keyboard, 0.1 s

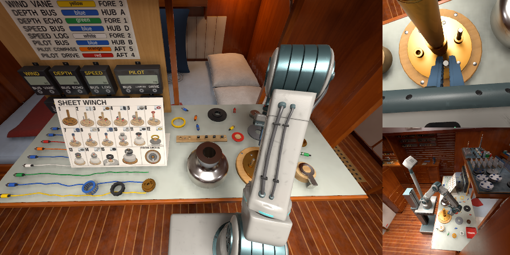R 301 542 410, -15 81 -56, -97 -1 24, 9. Base. Head -1 47. Camera 647, 0 73 68, 100 0 0

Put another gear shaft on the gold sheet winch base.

> d15 s11 x9
